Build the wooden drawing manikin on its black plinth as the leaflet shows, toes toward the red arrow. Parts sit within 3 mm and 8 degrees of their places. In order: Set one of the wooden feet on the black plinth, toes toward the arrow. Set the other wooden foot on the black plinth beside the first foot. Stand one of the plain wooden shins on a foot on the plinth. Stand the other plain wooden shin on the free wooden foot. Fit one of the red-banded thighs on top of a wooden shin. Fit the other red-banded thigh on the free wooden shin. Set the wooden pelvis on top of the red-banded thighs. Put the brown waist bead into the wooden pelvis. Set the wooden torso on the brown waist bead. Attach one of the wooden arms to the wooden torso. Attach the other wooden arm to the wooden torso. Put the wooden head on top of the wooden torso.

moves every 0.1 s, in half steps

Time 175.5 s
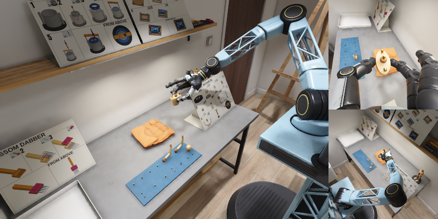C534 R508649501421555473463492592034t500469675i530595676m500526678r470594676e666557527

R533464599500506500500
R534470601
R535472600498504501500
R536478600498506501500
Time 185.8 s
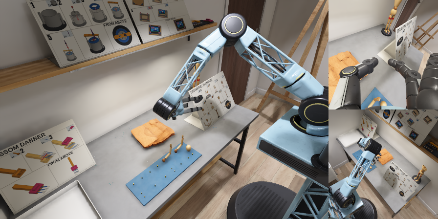C534 R507662483529552580595475482025t500474675i530622659m500523678r470625657e569556479

R446552430500536497500
R449552431499536496500
R447554432499536496500
R450552432498536497500e430592439
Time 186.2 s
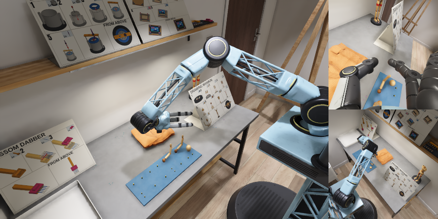C534 R496673468552551569586471457025t500474675i530622659m500523678r470625657e551577469

R451552434499534498500e437574417
R455548439499532498500e446560401
R456546441499530498500e453562401
R463544448499528498500e461564410
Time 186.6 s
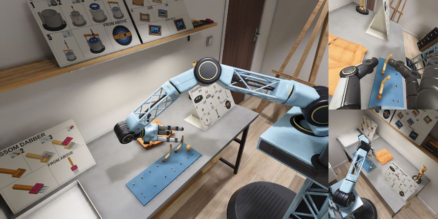C534 R487683454568550554572469438025t500474675i530622659m500523678r470625657e539592450

R474544460499524498500e471556420
R483546465499520498500e476554424
R488546469498520501500e481550431
R496554473498518501500e485552447
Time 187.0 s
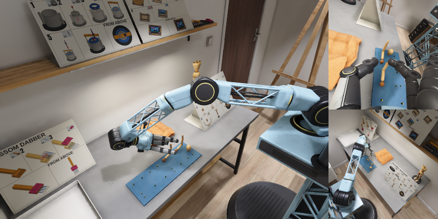C534 R483693446576550541560468427025t500474675i530622659m500523678r470625657e534605434

R503558481498514501500e490548472
R510554486500508500500e494540487
R508540490
R505520494
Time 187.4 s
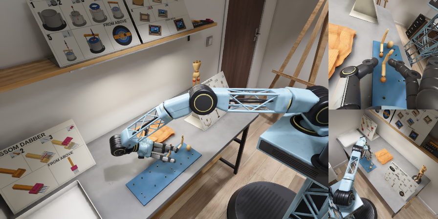C534 R485703443578550537556468424025t500474675i530622659m500523678r470625657e532614429

R503506498498500501500
hold
hold
R503514493
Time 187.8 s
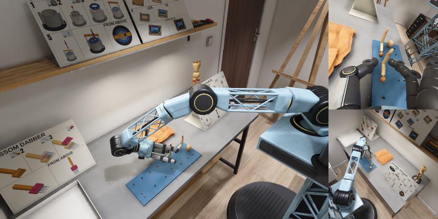C534 R485703443578550537557468424025t500474675i530622659m500523678r470625657e532614429

R505528487
R509540484500498500500
R507540485
R508536490
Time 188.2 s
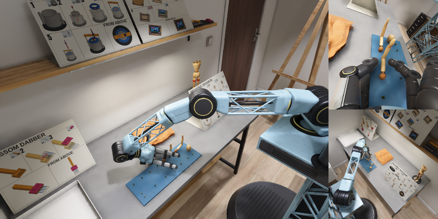C534 R486712440578550538557468425025t500474675i530622659m500523678r470625657e532618428

R507528493
R505514497
R502504499
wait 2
Ri500502498m500498500
Rt500504501m500495500
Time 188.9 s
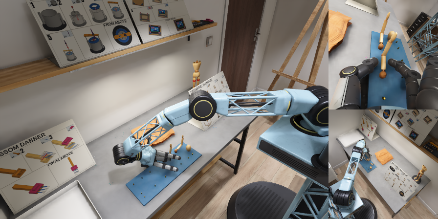C534 R487714439578550538557468425025t500474675i530622659m500523678r470625657e532620428

Rm500495500
Rt500504500i500503497m500495500
Rt500505500m500495500
Rt500506500m500495500
